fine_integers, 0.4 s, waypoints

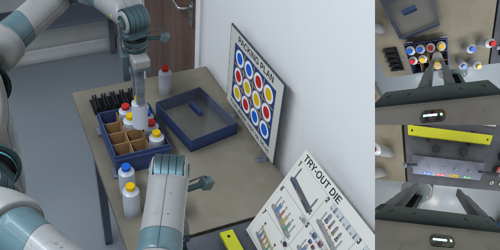R 417 -314 216, 0 0 -100, 0 -100 0, 128. L 484 248 241, 0 0 -100, 5 -100 0, 25. Base. Camera 210 -1056 1228, 24 73 -64, 95 -30 1
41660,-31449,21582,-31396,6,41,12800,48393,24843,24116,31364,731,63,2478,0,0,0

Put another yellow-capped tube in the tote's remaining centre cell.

41669,-31460,21595,-31410,5,40,12800,47008,27592,23061,31434,734,-32,2048,2,10,0
